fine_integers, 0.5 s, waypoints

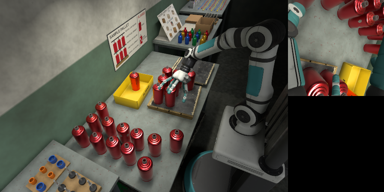R 471 -43 301, 21 61 -76, 94 -33 0, 156, tips 0 -86 147, 113 -37 129, 51 70 147, -51 69 147, -110 -36 132. Base. Camera 208 711 1040, 39 -62 -69, -88 -47 -8
47118,-4287,30082,-21417,-15204,-7849,15588,0,-8610,14669,11317,-3653,12884,5086,6957,14710,-5051,6904,14687,-11038,-3562,13152,0,0,0

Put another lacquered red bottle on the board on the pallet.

48130,15410,26879,-18070,-18509,-6305,15545,0,-8638,14656,11351,-3706,12851,5079,6950,14717,-4978,6954,14697,-11350,-3655,12834,0,2,0
